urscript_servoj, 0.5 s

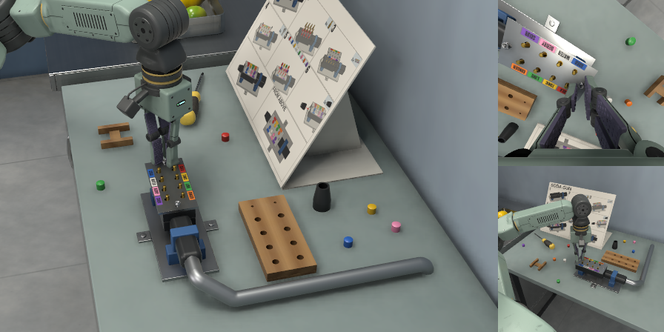R joints -61 108 71 107 66 102 97, 659 30 88, 0 0 -100, -52 86 1, 12. Torso joints 583. Camera 521 -1103 905, 19 78 -60, 97 -24 0
servoj([-1.0728, 1.8920, 1.2352, 1.8692, 1.1562, 1.7842, 1.7016])
rq_move(230)
set_torso([0.583])

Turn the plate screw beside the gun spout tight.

servoj([-1.1195, 1.9648, 1.2715, 1.8850, 1.1004, 1.7093, 0.9317])
rq_move(255)
